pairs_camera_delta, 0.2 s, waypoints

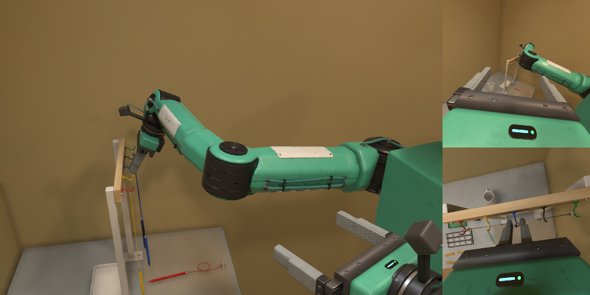R -251 56 1178, -47 82 33, -17 -45 88, 17. L 125 119 539, -60 -30 74, 80 -27 53, 110. Camera 1895, 0 -89 -46

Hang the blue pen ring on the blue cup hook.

R: position x=-1 y=+3 z=+1 rotation rx=-1.5 ry=-4.3 rz=+8.2 grip=-7 | L: position x=+0 y=+0 z=+0 rotation rx=+0.0 ry=+0.0 rz=+0.1
